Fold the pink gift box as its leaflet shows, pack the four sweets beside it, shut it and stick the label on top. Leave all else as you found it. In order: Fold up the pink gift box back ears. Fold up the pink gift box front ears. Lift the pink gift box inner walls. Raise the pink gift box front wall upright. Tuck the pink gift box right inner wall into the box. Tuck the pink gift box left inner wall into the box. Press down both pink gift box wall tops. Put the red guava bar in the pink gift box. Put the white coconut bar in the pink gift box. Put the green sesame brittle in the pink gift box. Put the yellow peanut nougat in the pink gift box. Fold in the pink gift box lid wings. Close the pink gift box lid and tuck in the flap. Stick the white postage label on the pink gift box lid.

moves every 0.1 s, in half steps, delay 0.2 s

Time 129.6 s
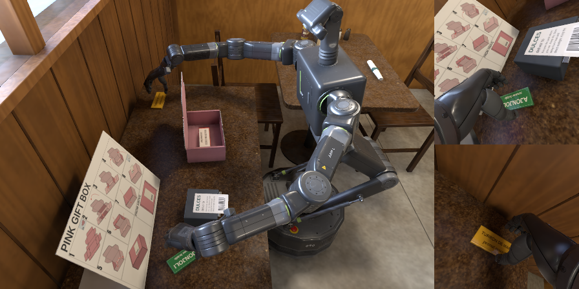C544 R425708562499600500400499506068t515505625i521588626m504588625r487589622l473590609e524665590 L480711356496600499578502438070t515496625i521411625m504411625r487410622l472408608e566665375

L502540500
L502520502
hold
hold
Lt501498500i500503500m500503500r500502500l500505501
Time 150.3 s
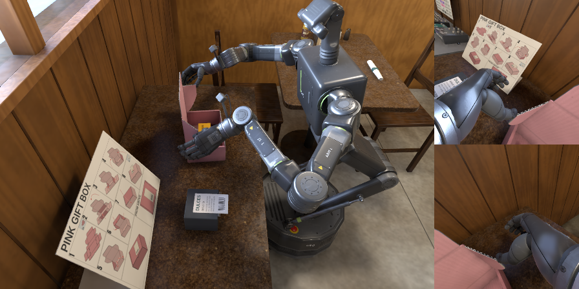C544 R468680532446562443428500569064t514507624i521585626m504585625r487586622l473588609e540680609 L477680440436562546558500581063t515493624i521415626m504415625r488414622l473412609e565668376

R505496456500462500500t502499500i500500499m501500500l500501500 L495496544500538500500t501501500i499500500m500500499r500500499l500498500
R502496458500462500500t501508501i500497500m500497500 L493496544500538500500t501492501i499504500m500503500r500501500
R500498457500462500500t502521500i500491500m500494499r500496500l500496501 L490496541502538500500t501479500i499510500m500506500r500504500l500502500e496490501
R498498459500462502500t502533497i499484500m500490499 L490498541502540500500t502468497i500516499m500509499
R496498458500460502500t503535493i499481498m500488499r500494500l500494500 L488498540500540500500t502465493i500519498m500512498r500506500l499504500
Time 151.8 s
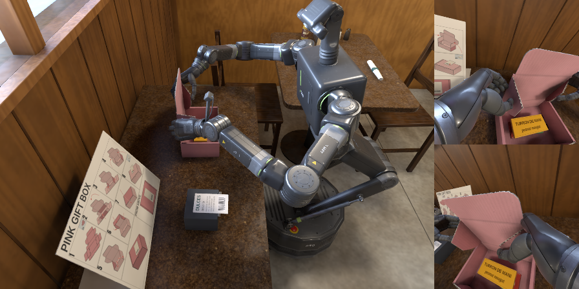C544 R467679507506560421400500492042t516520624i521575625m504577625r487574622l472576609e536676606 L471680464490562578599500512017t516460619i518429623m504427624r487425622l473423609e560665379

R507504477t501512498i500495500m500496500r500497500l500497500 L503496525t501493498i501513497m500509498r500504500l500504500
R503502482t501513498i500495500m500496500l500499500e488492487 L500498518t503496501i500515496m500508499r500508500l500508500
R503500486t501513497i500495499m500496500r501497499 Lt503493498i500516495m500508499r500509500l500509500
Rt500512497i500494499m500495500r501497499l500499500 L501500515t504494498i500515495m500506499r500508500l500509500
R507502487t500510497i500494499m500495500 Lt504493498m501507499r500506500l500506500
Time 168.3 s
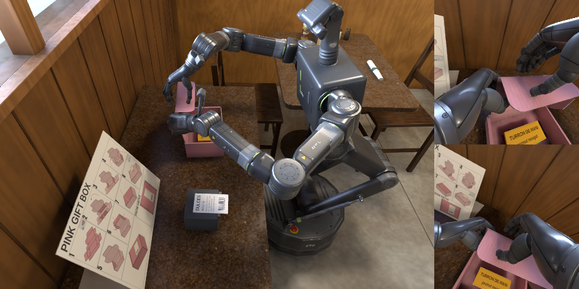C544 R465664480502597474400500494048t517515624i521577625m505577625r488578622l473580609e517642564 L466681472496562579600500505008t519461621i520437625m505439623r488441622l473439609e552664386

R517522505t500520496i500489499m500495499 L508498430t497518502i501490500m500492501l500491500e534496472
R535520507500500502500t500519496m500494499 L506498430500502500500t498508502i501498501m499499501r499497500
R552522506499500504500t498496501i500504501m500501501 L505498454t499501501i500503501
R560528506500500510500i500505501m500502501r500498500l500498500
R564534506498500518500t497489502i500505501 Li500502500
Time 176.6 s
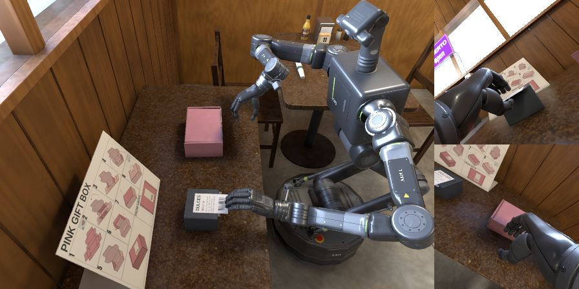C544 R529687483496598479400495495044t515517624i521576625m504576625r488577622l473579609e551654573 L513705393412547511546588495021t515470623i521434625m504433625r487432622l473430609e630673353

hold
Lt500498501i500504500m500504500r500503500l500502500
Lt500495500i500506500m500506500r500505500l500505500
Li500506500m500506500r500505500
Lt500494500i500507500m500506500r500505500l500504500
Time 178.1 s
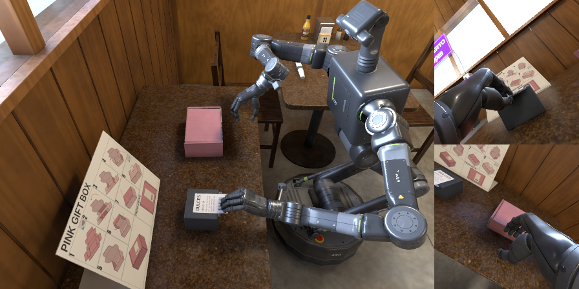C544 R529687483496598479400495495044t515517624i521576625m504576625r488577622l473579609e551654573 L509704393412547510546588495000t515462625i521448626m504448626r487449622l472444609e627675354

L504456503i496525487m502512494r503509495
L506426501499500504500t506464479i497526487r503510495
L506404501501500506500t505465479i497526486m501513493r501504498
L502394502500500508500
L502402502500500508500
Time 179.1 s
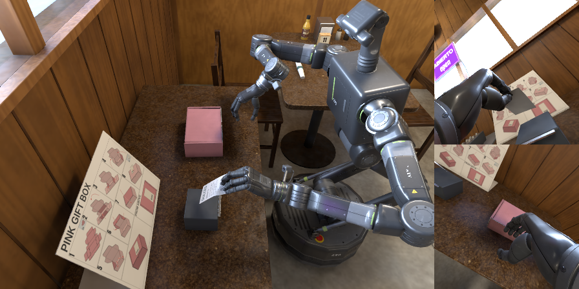C544 R529687483496598479400495495044t515517624i521576625m504576625r488577622l473579609e551654573 L509677393409541510541591495000t515457623i522449626m506448626r489457619l472451609e631666352

hold
hold
L496498540e479510504
L493500578e457526510
L490500602500498502500t507466480i497525487m500515491e442538515
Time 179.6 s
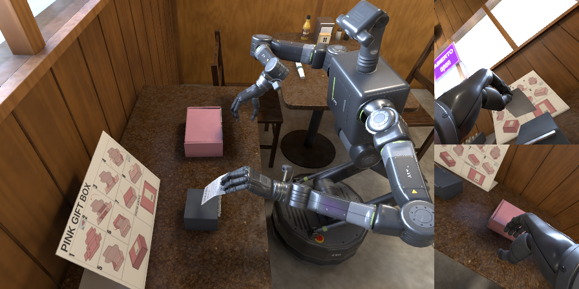C544 R529687483496598479400495495044t515517624i521576625m504576625r488577622l473579609e551654573 L509677393409541510540591495000t515457623i522449626m505448626r489457619l472451609e631666352

L489500606
L488498610
L489498608
L488498610500500502500e420546543
R497498505t500502500i500498500m500498500r500497500l500498500 L489498606e420542551
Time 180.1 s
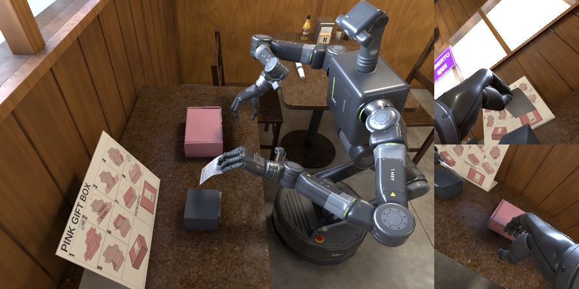C544 R529687483496598479400495495044t515517624i521576625m504576625r488577622l473579609e551654573 L506678416409540509540592495000t515457623i521449626m505448626r489457619l472451609e616676356

R468498526503500495500t500504500m500499500 L489500608e419542559
R435496548504500491500t501515498i500493499m500497499r500496500l500496500 L489500606500498502500e422540566
R414496562505500487500t500503500i500497500m500497500 L488500610e422538574
R409496565505500487500t500508499i500495500m500497500r500496500l500495500 L489498608e427534581
R409496565507502487500t499497501i500501501m500500501r500498500l500497500 L489498606t508467481i497526486m501515491e434532585
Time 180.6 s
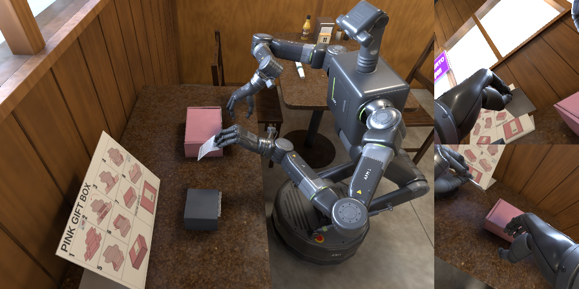C544 R523687488499598481400498495037t515522624i521574625m504575625r488574622l473577609e553654577 L503678444408539509539592496000t515457623i521449626m505448626r489457619l472451609e596687370

R409494565507502487500t500501501i500497500m500496500r500495500l500495500 L489500606e437528591
R409494565507500487500t500500501i500496500m500496500 L489498606500498502500e442522595
R407496567507500487500t500503501m500495500r500495500l499495500 L489500606e447518600
R409494565506502489500t500503500i500496500m500496500r500496500 L489500606e456514599
R412496562506502489500t500504500i500496500m500496500r500495500l500496500 L489500604e462510600
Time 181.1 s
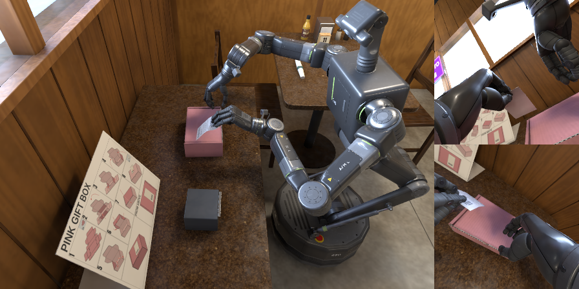C544 R499687505512598486401512495028t515526624i521569625m504570625r488568622l473570609e555653582 L499679472408538508538592496000t516457623i521449626m502449626r489457619l472451609e579695393

R414496560506500489500t500504500i500496500m500495500 L490498600500500502500e468506598
R422496554506500489500t500506499i500498500m500499500 L491498588e476502589
R454496534t502519494i500492497m500496498 L496498552e487498555
Rt500503499i500499500m500499500 L500498518502500500500
Rt501510496i500494498m500496499
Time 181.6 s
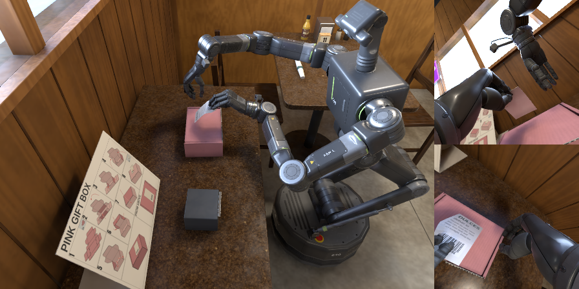C544 R477686522524597491403524496017t515532624i521563625m504564625r488563621l473565609e552650573 L496679498408538507537593496000t516457623i522449626m502449625r489457619l472451609e570697418

Rt499490503i500504502m500500501
R500498498 L502496498t506467481i497527486
Ri500504502
hold
hold
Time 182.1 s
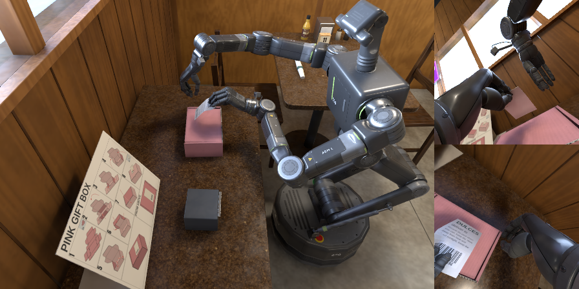C544 R475686524524597492403524497011t516536623i521561625m504562625r488562621l473565609e551650572 L496679501408537507537593496000t516457623i521449626m502449625r489457619l472451609e569697420

hold
Rt500499500
R503496496 L503498496
R503496495 L503498495
hold
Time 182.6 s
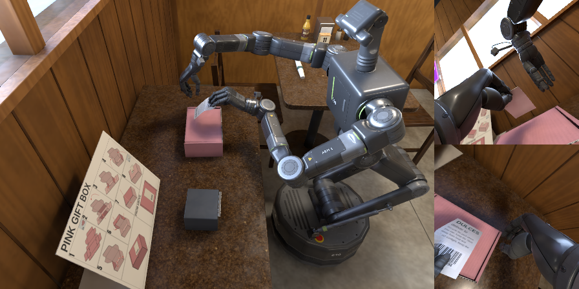C544 R475686524524597492403524497015t515532624i521562626m504562625r488562621l473565609e551650572 L496679501408537507537593496000t515458623i521449626m502449625r489457619l472451609e569697420

Lt505468482m503515491
hold
hold
R507508467 L489516492
R511520435 L480534488500498500500
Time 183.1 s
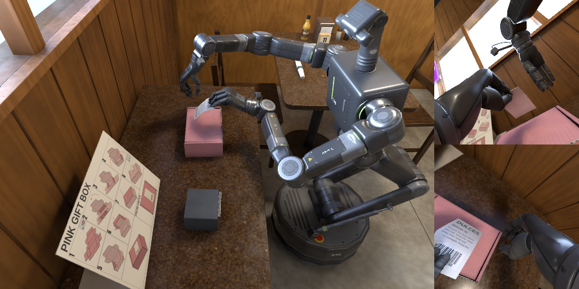C544 R475686523524597492403524497016t515532624i521562626m504562625r488562621l473565609e551650572 L496679500408537507537593496000t515458623i521449626m504449625r489457619l472451609e570697420

R513528413 L482548488500498502500
R514528411 L497548493e509514498
R516530411 L515546499499500504500
R514534419502500500500 L526544503499500506500
R511542447 L528546504499500506500
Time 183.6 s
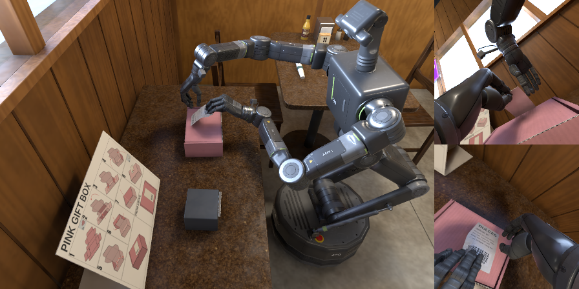C544 R477691508524597492403524497016t515532624i521562626m504562625r488562621l473565609e548652563 L493688499407537506537593496000t516458623i521449626m505449625r489457619l472451609e571700419

R507546475500500500500 L522542502501500504500t503475488i498521490m500512493
R504534493e501514496 L512524502t501491497i499507497m500504498
L504502503500500498500t500501500i500499500m500499500l500499500
L500494500m500498500r500499500l500498500
Rm499502502 Lt500502500i500498500m500498500r500498500l500497500
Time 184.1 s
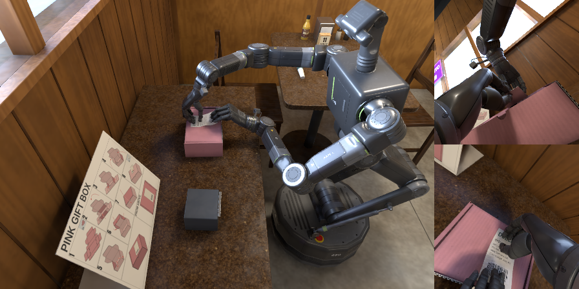C544 R478701496524597492403524497014t515532624i520560625m504560624r488562621l473565609e547656556 L498698499406533506533594497000t516459623i521449626m504449626r489457619l472451609e576706420

Ri501504501m499503502r499501500 Lt500502500i500498500m500497500r500497500l500497500
R504506501i501505501 Lt500506500i500492500m500493500r500492501l499495500
Rm500504502 Lt500513500i500488500m500490500r499484502l499489500
Ri501506501m500505502 Lt500514501i500491500r499487501
Lt499513501r499490501l500492500
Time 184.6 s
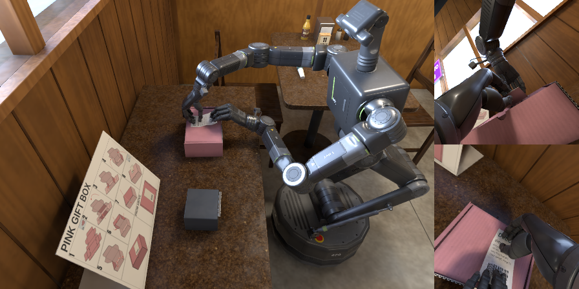C544 R478701496524597492403524497013t515531624i521559625m504560624r487563621l473565609e547656556 L498698500406534506534594496002t516462623i521445626m504445626r489453619l472447609e576705420

Ri501507502m500505503 L504498499t499510501m500498500r500493501l501494500
Rm500506503 L525496499499500494500
L546494495500500488500t499509500i500498499m500498499r500495500l500496500e507506485
Ri500508502 L559486469501500484500m500498500r500497500l500497500e512504462
R505508505m500508503 L560476436500498482500t499507500i500497500m500497500r500497500l500497500e516498438
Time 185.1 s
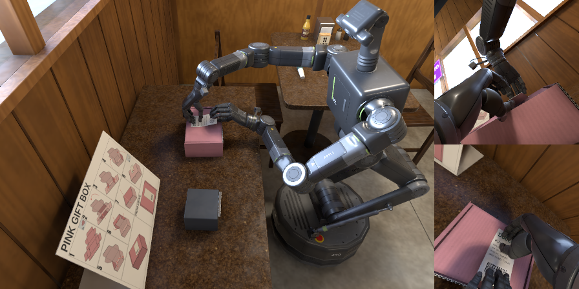C544 R478701496524597492403524497013t515531624i521560624m504559624r487563621l473565609e547656556 L499697499407535506535594496024t516475624i521436626m504436626r488436622l473434609e576705419

R519508518i500508502 L537470407500494482500t499503500m500497500r500498500l500497500e520488418
R536510532 L518470398499494484500t500497500i500497500m500496500r500496500l500496500e522478413
R556512534 L507466393499496485500t500494500r500497500e522470409
R571514522m499504502 L501462394499496485500t501497500i500496500m500496500r500496500l500496500e522462411
R580516510i499501500 L490456396501496486500e521452416
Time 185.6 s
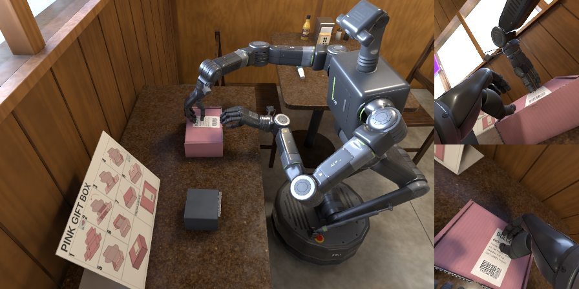C544 R481700498523597492403523497018t515531624i522566626m504564626r487563621l473565609e548656561 L510693482413549504549587498034t514481624i521433626m504432625r488432621l472430609e580704403

R576516497i499499500m499501501 L480454398501496484500t500502500i500496500m500497500r500497500l500497500e520444422
R556514475i499497500m500501501 L473454401499496484500t500503500i500497500m500497500r500497500l500497500e520438429
R527514455i500497500m500500501 L472454407499496484500e520440439
R489512453i500498500 L484468440e514460462
R455508471i501500500 Li500499500
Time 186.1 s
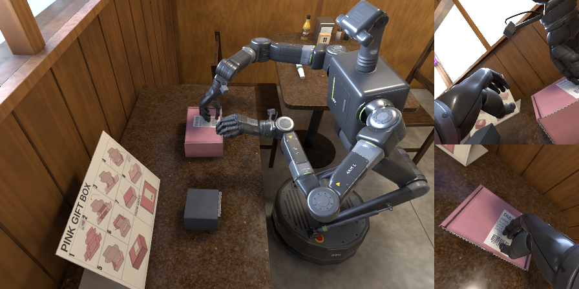C544 R497701499522597492402522497019t515531624i520565626m503564626r487563621l473565609e551658571 L506683455421561501561579499037t515479624i521427625m504427625r488427622l473425609e585691381

R435506487 L500500500
R427504496
R431504500i501505502m500507503
R436500502i501506502m500508503 L502498502
R461472511i501507502m500509503r501500500
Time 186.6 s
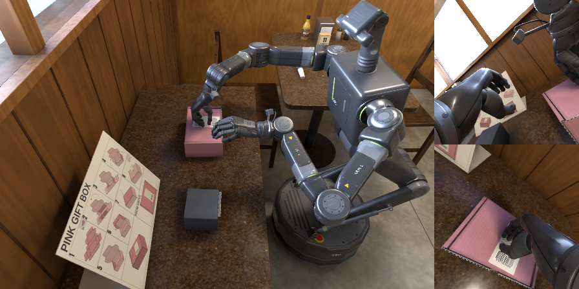C544 R486701491524597492403524497012t515531624i521558624m504559624r487563621l473565609e547657558 L504679447423564500564577500040t515481624i521426626m504426625r488426622l473423609e587686376

R489442522t500498500i500510501m500512503r501502500l500502500e500466502
R510430543i500505500m500505500e505462538
R522440562t500497500i499501499m500499498r500502500
R525460570t500496500i500500499m500498498r500504500l500503500
R523468570l500503500
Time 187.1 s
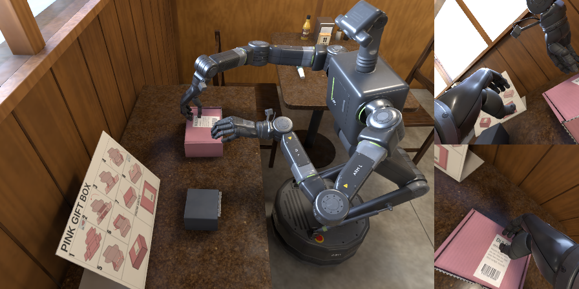C544 R478692495524597492403524497023t515530624i521567626m504569627r488564621l473567609e547651555 L504679447423564500564577500040t515481624i521426626m504426625r488426622l473423609e587686376

R523476570t500495500i500503500m500503500r500505500l500505500
R525476570t500497500
R525476570t500495500i500505500m500505500r500505500l500505500
R523474568t500498500i500503500m500502500r500502500l500502500
R523476568t500495500i500505500m500505500r500505500l499505500e526490552
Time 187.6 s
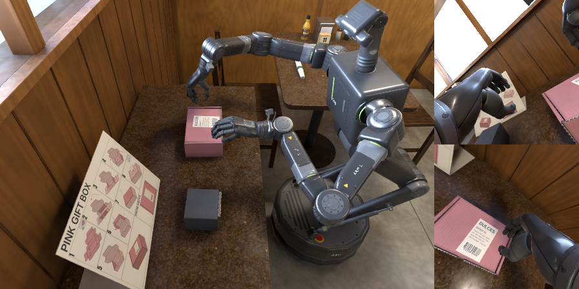C544 R484684513524597492403524497029t515525624i521569625m504569625r488570621l473572609e551650573 L504679447423564500564577500040t515481624i521426626m504426625r488426622l473423609e587686376

R522476564t500496500i500504500
R516484542
Rl500501500
hold
hold
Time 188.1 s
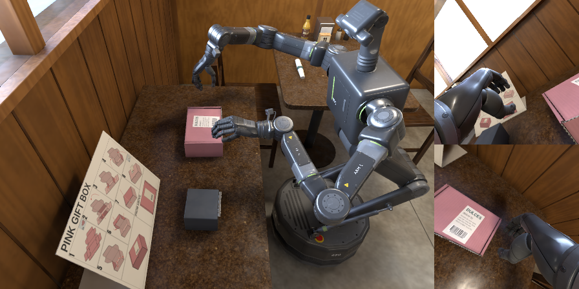C544 R489679529524597492403524497041t515519624i521575625m504575625r488575621l472577609e558648585 L504679448423564500564577500040t515481624i521426626m504426625r488426622l473423609e588686376

hold
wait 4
R502498500
R502498502 L500500500
hold
hold
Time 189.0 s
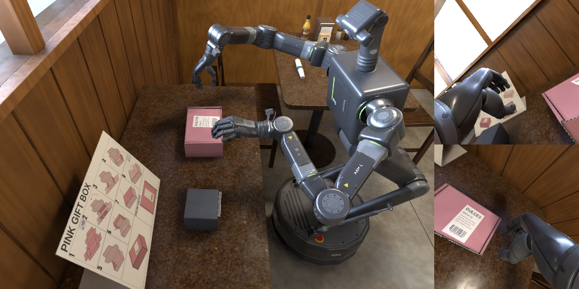C544 R489679529524597492403524497041t515519624i521575625m504575625r488576621l472578609e558648585 L504679448423564500564577500040t515481624i521426626m504426625r488426622l473423609e587686376

hold
hold
hold
hold
hold
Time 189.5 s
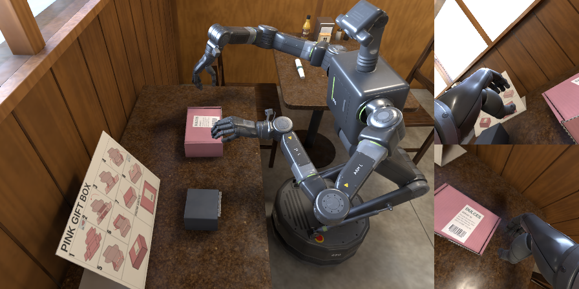C544 R489679529524597492403524497041t515519624i521575625m504575625r488576621l472578609e558648585 L504679448423564500564577500040t515481624i521426626m504426625r488426622l473423609e587686376

hold
hold
hold
hold
hold
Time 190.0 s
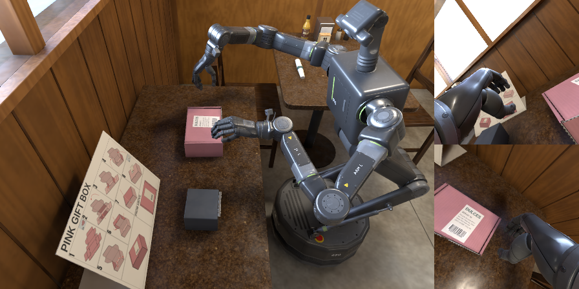C544 R489679529524597492403524497041t515519624i521575625m504575625r488576621l472578609e558648585 L504679448423564500564577500040t515481624i521426626m504426625r488426622l473423609e587686376

done
